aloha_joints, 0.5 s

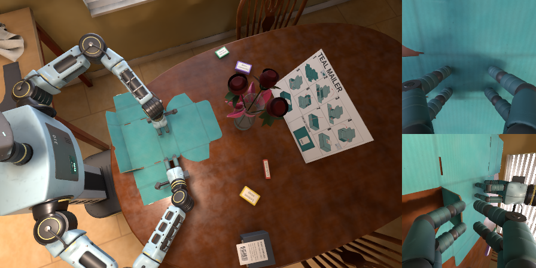R joints 82 63 -98 103 138 -48 -77, 453 -116 835, -1 82 -58, 0 58 82, 10, tips 19 -12 129, 19 14 130, -19 14 130, -19 -11 129. L joints 95 27 -111 97 92 -71 159, 457 79 762, 0 0 -100, 1 -100 0, 51, tips 19 35 131, 19 -33 131, -19 -33 131, -19 32 131. Torso joints 579. Base. Camera 511 -300 1825, 10 25 -96, 94 -34 1
[1.657, 0.479, -1.932, 1.694, 1.610, -1.238, 2.772, 0.46, 0.019, 0.035, 0.131, 0.019, -0.033, 0.131, -0.019, -0.033, 0.131, -0.019, 0.032, 0.131, 1.427, 1.103, -1.718, 1.806, 2.404, -0.845, -1.348, 0.09, 0.019, -0.012, 0.129, 0.019, 0.014, 0.130, -0.019, 0.014, 0.130, -0.019, -0.011, 0.129, 0.579, 0.000, 0.000, 0.000]

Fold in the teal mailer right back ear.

[1.662, 0.468, -1.960, 1.687, 1.612, -1.215, 2.775, 0.43, 0.019, 0.032, 0.131, 0.019, -0.032, 0.131, -0.019, -0.032, 0.132, -0.019, 0.035, 0.132, 1.543, 0.885, -1.847, 1.827, 2.237, -0.686, -1.075, 0.15, 0.019, -0.016, 0.131, 0.019, 0.016, 0.131, -0.019, 0.016, 0.131, -0.019, -0.016, 0.130, 0.576, 0.000, 0.000, 0.000]
